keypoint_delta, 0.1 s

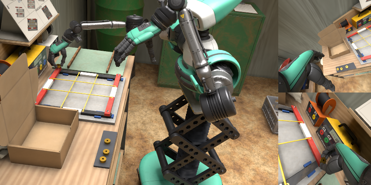R -362 776 1389, 0 100 1, -88 0 -47, 17, tips 15 31 124, 24 62 125, 6 63 125, -10 43 56, -22 42 51. L 27 433 846, 0 100 0, 98 0 18, 96, tips 15 12 123, 21 -106 124, 4 -106 125, -13 -107 122, -28 -104 102. Base. Camera 1701, 5 55 83, 100 -9 0

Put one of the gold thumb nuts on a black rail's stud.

R498500501490501487513501512t501512497i498495498m500495498r500500500l500499501 L500500500 B500500500
